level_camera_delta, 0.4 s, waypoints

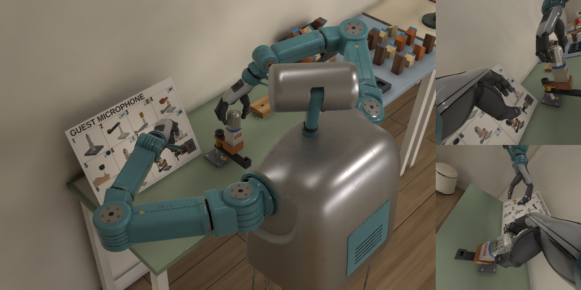R 49 1152 1376, 1 100 0, -95 1 -31, 49, tips 15 15 125, 24 78 125, 7 79 125. L -137 1156 1269, 26 89 38, 11 36 -93, 37, tips 15 -20 125, 24 -73 125, 6 -73 125. Base. Camera 1379, 0 68 73, 100 0 0

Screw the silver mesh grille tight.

R499501500500412500489t500506500i500495500m500495500 L500500500500500500499t500500500i500501500m500500500 B500500500
